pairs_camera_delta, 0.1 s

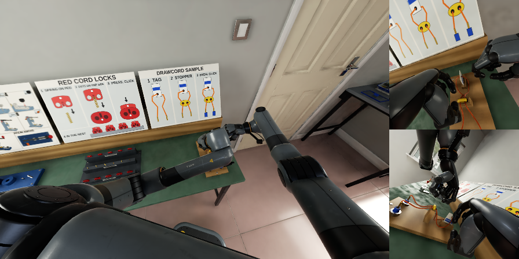R 154 59 740, -53 59 61, -85 -40 -35, 5, tips 17 31 108, 25 62 109, 6 43 75, -13 40 67. L 79 101 676, 21 67 71, 57 51 -65, 8, tips 17 -29 108, 25 -63 109, 6 -44 75, -13 -41 66. Base. Head 15 49. Camera 1456, 0 -66 -75

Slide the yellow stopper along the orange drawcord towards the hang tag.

R: position x=+0 y=+0 z=+0 grip=+1 thumb thumb_x=+0 thumb_y=-1 thumb_z=+0 index index_x=+0 index_y=+0 index_z=+0 middle middle_x=+0 middle_y=+0 middle_z=+0 ring ring_x=+0 ring_y=+0 ring_z=+0 | L: position x=-21 y=+0 z=-15 rotation rx=+1.3 ry=+6.4 rz=+1.7 thumb thumb_x=+0 thumb_y=+1 thumb_z=+0 index index_x=+0 index_y=+0 index_z=+0 middle middle_x=+0 middle_y=+0 middle_z=+0 ring ring_x=+0 ring_y=+0 ring_z=+0 | base forward=+0 left=+0 turn_left=+0.0
